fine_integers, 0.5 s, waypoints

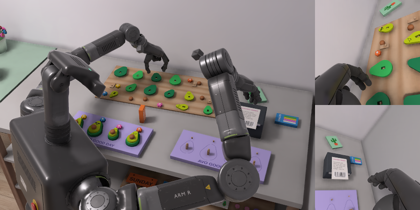R 570 -127 277, 0 0 -100, 100 0 0, 96, tips 15 -12 123, 21 106 124, 4 106 125, -13 107 122, -28 104 102. L 653 444 65, -1 0 -100, -95 30 1, 52, tips 15 -13 124, 24 -80 125, 6 -80 125, -10 -40 66, -21 -39 60. Base. Camera -122 -769 1034, 42 65 -63, 83 -56 -3
57040,-12656,27689,-22214,-22211,43,9600,1493,-1203,12306,2112,10564,12424,394,10632,12533,-1255,10667,12163,-2816,10435,10223,65341,44368,6532,18484,-25297,-34,5178,1506,-1343,12417,2373,-8005,12507,601,-8037,12516,-986,-4019,6643,-2126,-3944,6004,0,0,0

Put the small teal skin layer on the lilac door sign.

57033,-12659,27692,-22217,-22214,26,9600,1492,-1200,12307,2112,10562,12425,393,10631,12533,-1256,10666,12164,-2816,10434,10224,65296,44442,2325,18615,-25242,-43,5215,1520,-1352,12395,2369,-8012,12504,598,-7984,12581,-988,-4021,6647,-2097,-3947,6014,-4,-4,-1
